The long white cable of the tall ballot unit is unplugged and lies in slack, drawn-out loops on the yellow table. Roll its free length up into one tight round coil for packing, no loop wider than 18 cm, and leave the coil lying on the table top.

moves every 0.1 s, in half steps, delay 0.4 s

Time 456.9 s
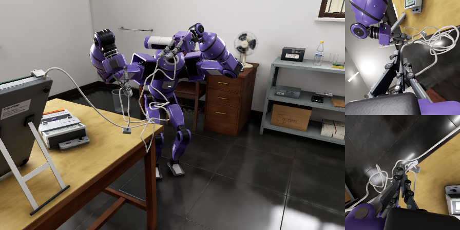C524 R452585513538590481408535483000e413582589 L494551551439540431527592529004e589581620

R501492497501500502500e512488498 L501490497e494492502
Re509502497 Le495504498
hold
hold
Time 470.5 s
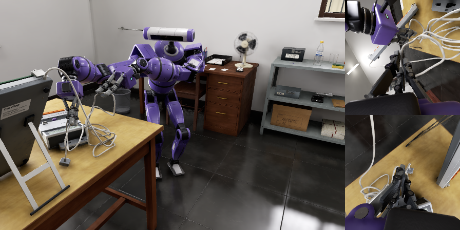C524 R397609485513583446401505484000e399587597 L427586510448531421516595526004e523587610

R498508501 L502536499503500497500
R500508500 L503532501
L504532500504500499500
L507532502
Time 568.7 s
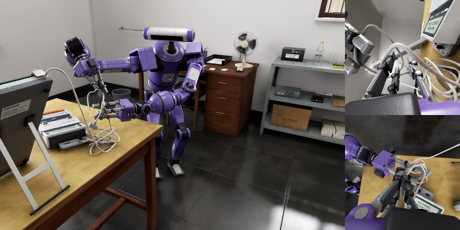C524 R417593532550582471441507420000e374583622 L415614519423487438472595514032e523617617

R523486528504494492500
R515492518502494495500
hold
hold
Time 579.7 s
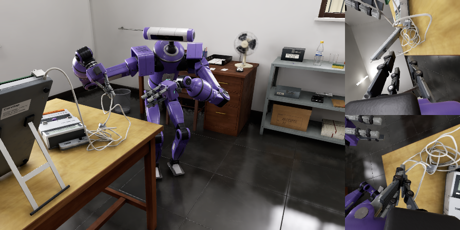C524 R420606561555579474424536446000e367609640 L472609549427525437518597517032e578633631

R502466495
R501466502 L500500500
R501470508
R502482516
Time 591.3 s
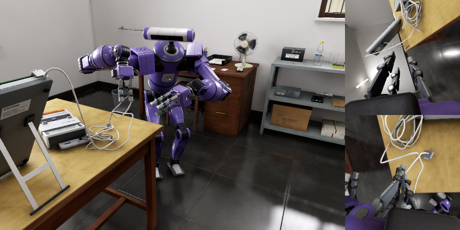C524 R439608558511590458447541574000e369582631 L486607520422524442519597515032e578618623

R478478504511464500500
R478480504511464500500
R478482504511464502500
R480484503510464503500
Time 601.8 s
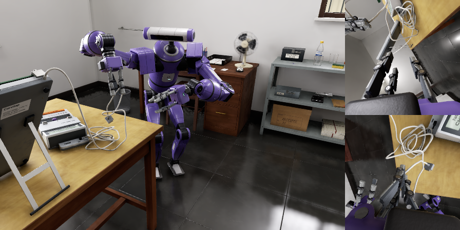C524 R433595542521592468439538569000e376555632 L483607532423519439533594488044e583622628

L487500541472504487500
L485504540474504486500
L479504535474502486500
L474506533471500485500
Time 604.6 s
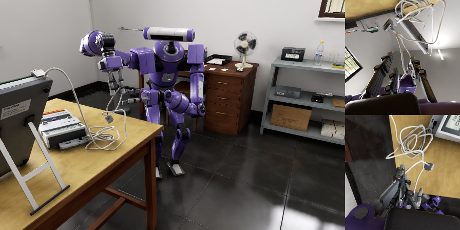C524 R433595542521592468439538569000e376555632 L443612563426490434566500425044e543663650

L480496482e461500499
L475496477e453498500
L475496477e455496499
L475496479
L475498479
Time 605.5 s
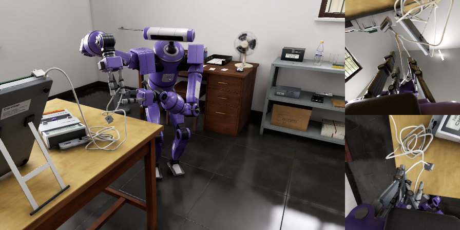C524 R433595542521592468439538569000e376555632 L437611557426490434566500425030e533661649

L500500500
L500500500500500500470
hold
L500500500
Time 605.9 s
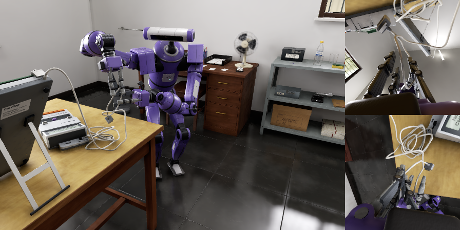C524 R433595542521592468439538569000e376555632 L432610553426490434566500425030e529659646

hold
hold
hold
hold
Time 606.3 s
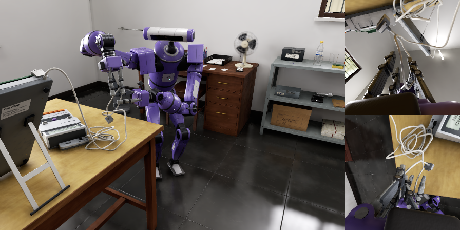C524 R433595542521592468439538569000e376556632 L432610553426490434566500425023e529658646

hold
hold
hold
hold
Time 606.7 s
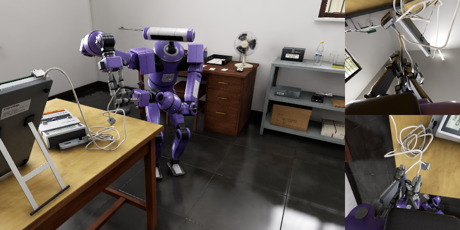C524 R433595542521592468439538569000e376555632 L432610553426490434566500425002e529659646

hold
hold
hold
hold
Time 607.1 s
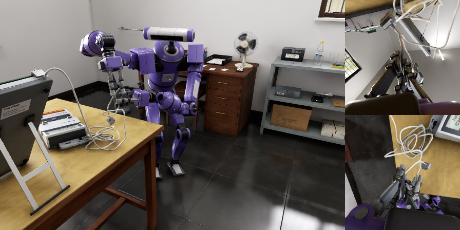C524 R433595542521592468439538569000e376555632 L432610553426490434567500425002e529659646

hold
R500500500500500500540
R500500500500500500540
R501500502500500500540
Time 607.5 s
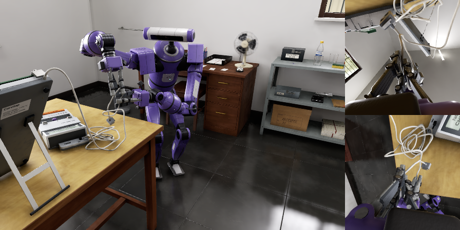C524 R433595542521592468439538569000e376555632 L432610553426490434566500425001e529659646

R501500502500500500540
R500500500500500500531
hold
hold
hold
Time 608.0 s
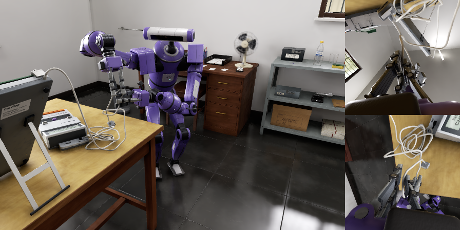C524 R433595542521592468439538569022e375556632 L432610553426490434566500425001e529659646

R498496501
R498486505
R495476508
R493470511
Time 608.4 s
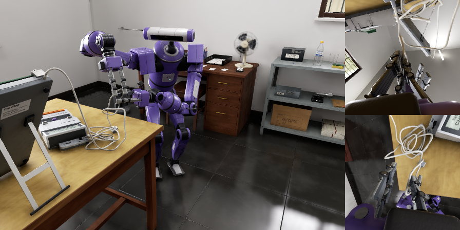C524 R433595542521592468439538569044e375556632 L432610553426490434566500425001e529659646

R493468511
R493462511
R492456514
R490452514
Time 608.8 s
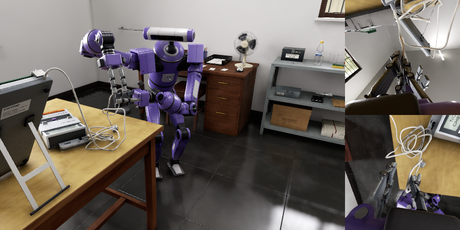C524 R432591543521592467439539569044e375557632 L432610553426490434566500425001e529658646

R491452516
R491452516
R492458514
R496476506
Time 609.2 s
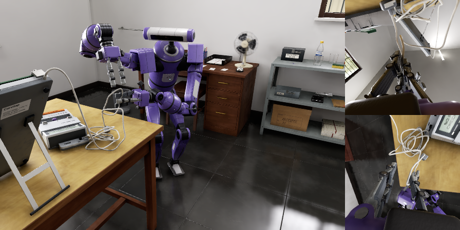C524 R431582546521592467439539569044e375557632 L432610553426490434566500425001e529658646

hold
R500502500
hold
hold
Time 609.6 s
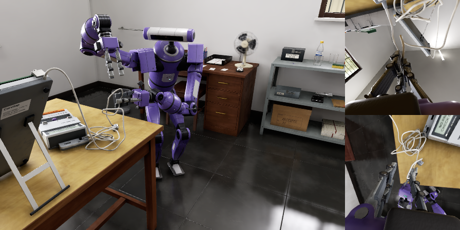C524 R429573549521592467439539569044e375554633 L432610553426490434566500425001e529658646

R500500483498496507516 L499502509504500500500
R501500463497492514500 L497504516507502502500
R503500456497490514500 L499502520507504502500
R503502456495490515500 L498504518507504502500
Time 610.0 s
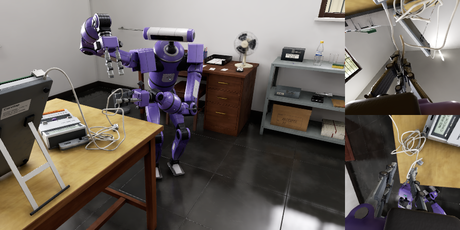C524 R429573549521592468439538569044e376553633 L432610553426490434566500425000e529659646

R501504455495490515500 L495504517507504502500
R502502454495490515500 L494504519507504502500
R503500456495490515500 L496504518507504502500
R503502456495490515500 L496506518510504503500
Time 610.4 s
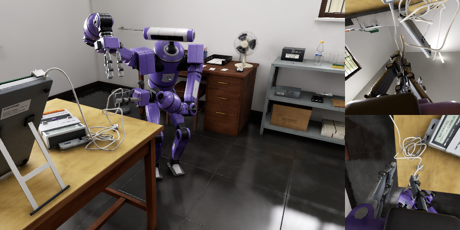C524 R429573542515593467432534565053e382541634 L432611556425492435565504424000e528660648

R501504457494490513500 L494508519510504503500
R502508459494490513500 L494510517511504502500
R501512461496490512500 L495510517512504504500
R500518464495490510500 L495510517512504504500
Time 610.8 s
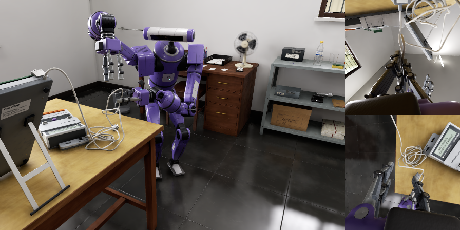C524 R430573532507593465424527558060e392533631 L431612560423495437563510423000e527661650

R498524467496490508500 L493512515512504504500
R496524467496488508500e507516478 L491512516512504504500
R497526469496488508500e506518476 L494512517514504503500
R497528469496490508500 L495512517514504503500
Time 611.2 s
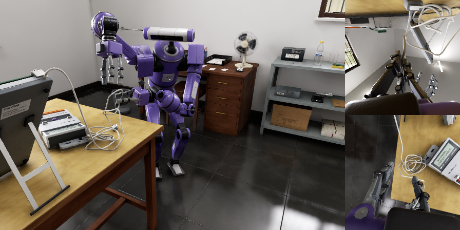C524 R430576523501593463417521552060e401530626 L429614564421498439560519422000e526662652

R499526468496490508500 L495512517512504504500e502504506
R499526468498488507500 L495510515512504504500e502502506
R498526467498488507500e511518477 L497508510e500502504
R496526467496488508500e507524478 Le498502501
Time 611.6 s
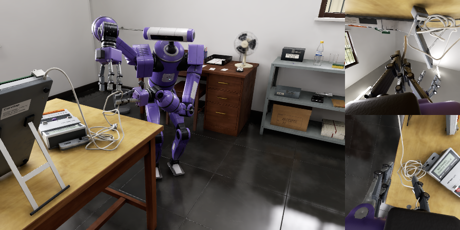C524 R429581516499592461412517544060e404533621 L428617568419502441557528423000e524664655

R495528470496488506500e509518479
R498524471498490505500e515514482
R499514481498494505500e510510488 L500498500
hold
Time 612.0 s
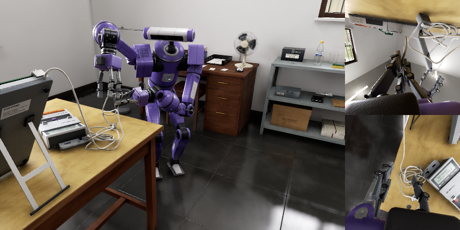C524 R429587509497591460407513536060e408536616 L427619570418504443555534424000e524665657

hold
hold
hold
Re489512498
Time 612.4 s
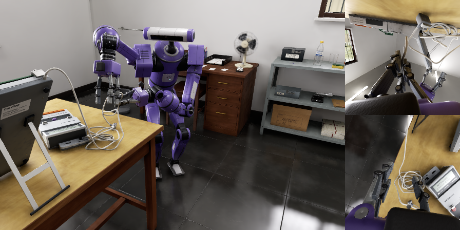C524 R429592504496591458405509530060e410539612 L427619570418504443555534424000e524665657

Re483522494
Re483526494
Re485526493
Re486526492
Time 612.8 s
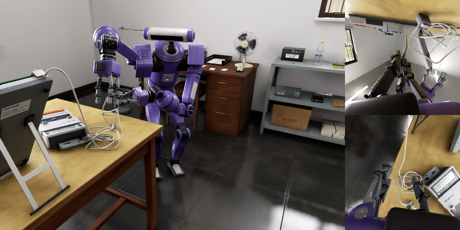C524 R429591504496590458405510530060e410539612 L427619570418504443555534424000e524665657

R500500500e488524491
Re488526491
Re489526493
Re493524492
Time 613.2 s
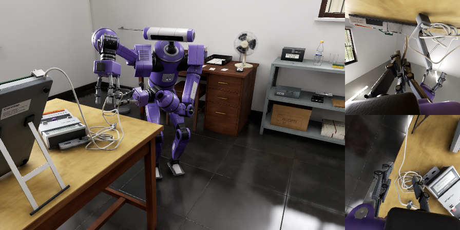C524 R429591504496590458405510530060e407544610 L427619570418504443555534424000e524665657

Re495524491
Re495524491
Re495522493
Re497522492
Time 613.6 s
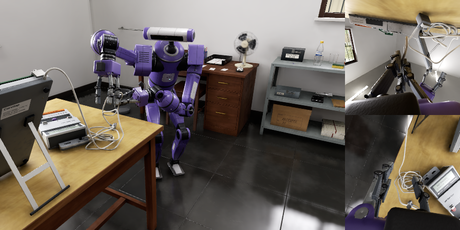C524 R429591504496590458405510530060e404550609 L427619570418504443555534424000e524665657

Re498528490
Re499524492
Re501522491
hold
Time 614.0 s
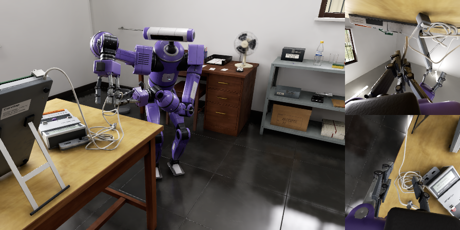C524 R429591504496590458405510530060e403555607 L427619570418504443555534424000e524665657

hold
hold
hold
R498498501
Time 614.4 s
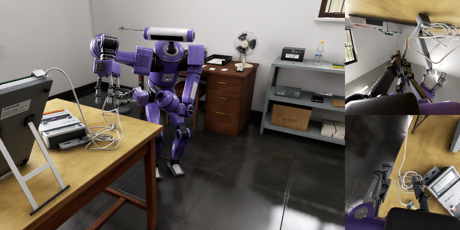C524 R429591504496590458405510530060e403560606 L427619570418504443555534424000e524665657

R496494501
R492488503
R491482503499502503500
R489476504497502503500
R485470506495502504500
R479468508496502506500e491482512
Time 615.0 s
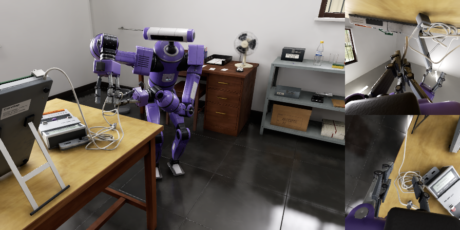C524 R428591504496590457405510530060e403561606 L427619570418504443555534424000e524665657

R477464508496504506500e492478514
R474460510496504506500e492478514
R469458514496504506500e487480517
R465456515494506507500e485480518
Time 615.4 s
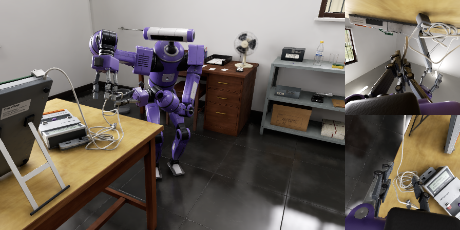C524 R426586505493589456405508531060e402559607 L427619570418504443555534424000e524665657

R461454516494506507500e484478521
R458454520495506504500e484478521
R455454523495508504500e482478526
R450456525496508506500e480484527
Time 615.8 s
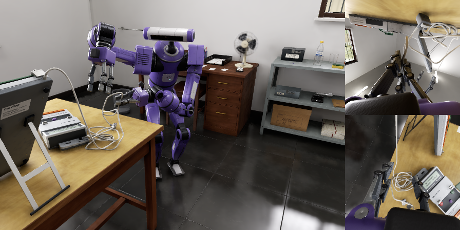C524 R420577507488587453406505533060e399554610 L427619570418504443555534424000e524665657

R448458528496508506500e478486527
R445464529495510504500e474490529
R445468531496510501500e475492526
R443472531498510501500e476494528
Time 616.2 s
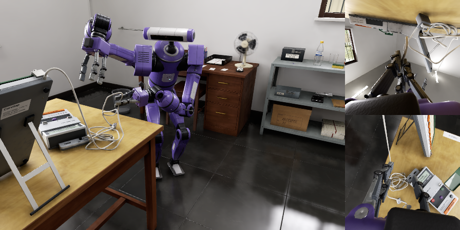C524 R411567512483585450407503538060e395549615 L427619570418504443555534424000e524665657

R441478532498510501500e474496529
R442486534498510501500e473502525
R445492535500510500500e474506527
R448500532501510497500e475508524
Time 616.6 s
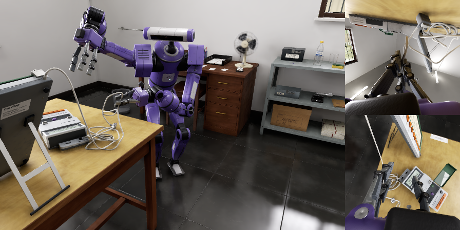C524 R399559518477582448410502544060e390547621 L427619570418504443555534424000e524665657

R452506531501508497500e475512520
R457512529503508497500e477516519
R462520525504508494500e480520514
R469524520504506494500e481522511
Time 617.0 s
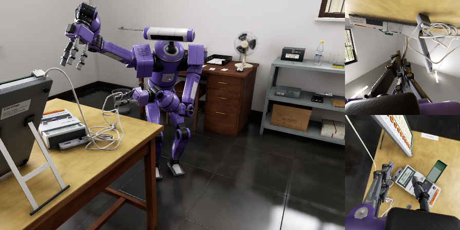C524 R386555525473582449413503550060e384548627 L427619570418504443555534424000e524665657

R475530518504504494500e481524511
R482532515504502494500
R491534512506500493500
R498538507506500493500
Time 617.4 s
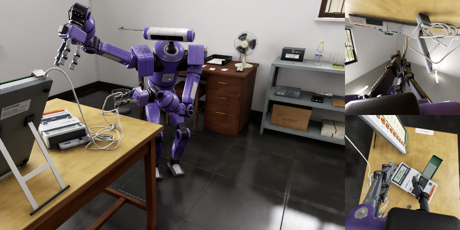C524 R377557531473583451416505554060e378551631 L427619570418504443555534424000e524665657

R505536502506498493500
R513534500506496493500e496524489
R518534498507496495500e498528484
R530534493507494495500e501530480
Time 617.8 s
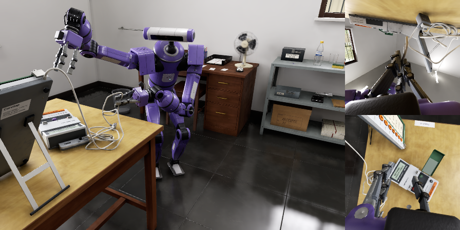C524 R372565534476586455418507556060e375558632 L427619570418504443555534424000e524665657

R534534489507492495500e505524479
R535526491505492496500e505520483
R537520491505492496500e508518480
R539518490505492496500e509514479
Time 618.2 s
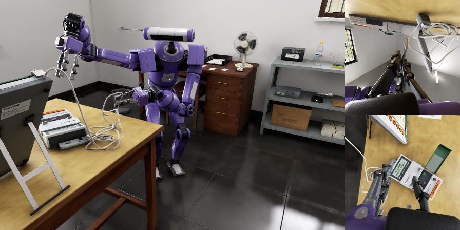C524 R374572535481589458417508555060e373563630 L427618570418504443555534424000e524665657

R543514489504492499500e511510479
R543512489504492499500e513514476
R541506489502490499500e513512476
R539506490502490499500e512504481
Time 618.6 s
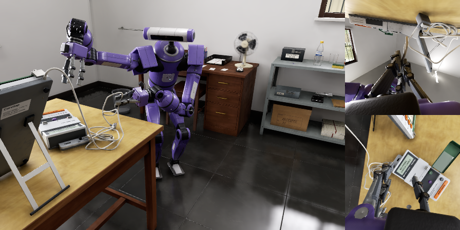C524 R382578533486591461414508550060e375568626 L427618570418504443555534424000e524665657

R538504493503492501500e512498485
R536500493503494501500e513502483
R534498494500494500500e510504486
R530498493500494500500e510496488
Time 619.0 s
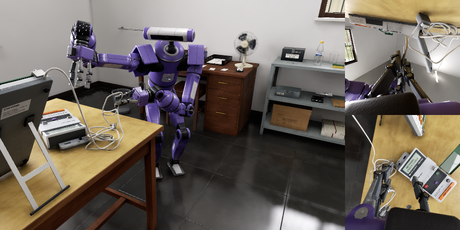C524 R392581530489592463411508545060e377570621 L427618570418504443555534424000e524664657

R526498495501494502500e509498490
R522498496501494502500e507502491 L500500500
R518498498e507498491
R512498498500498500500e505496496
